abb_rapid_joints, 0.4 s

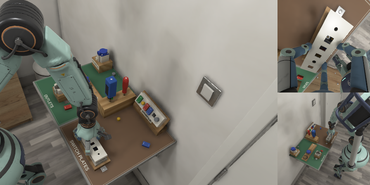R joints 15 23 131 5 18 154, 330 -98 867, 0 -1 -100, -99 -10 0, 73, tips 0 -44 147, 38 24 147, -38 24 147. Torso joints 285. Base. Camera 164 -578 1776, 42 53 -74, 86 -49 14
MoveAbsJ [15.4,23.4,131.3,5.1,18.4,154.0], vmax, fine, tool0;
g_MoveTo 73.2;
Set_thumb [0.0,-43.5,146.5];
Set_index [38.1,24.4,146.6];
Set_middle [-38.1,24.1,147.2];
Set_torso [284.5];
Set_base [0.0,0.0,0.0];

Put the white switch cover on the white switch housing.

MoveAbsJ [16.0,24.4,130.7,8.5,18.6,150.2], vmax, fine, tool0;
g_MoveTo 58.6;
Set_thumb [0.0,-17.9,139.5];
Set_index [23.2,4.6,141.6];
Set_middle [-23.0,4.2,142.1];
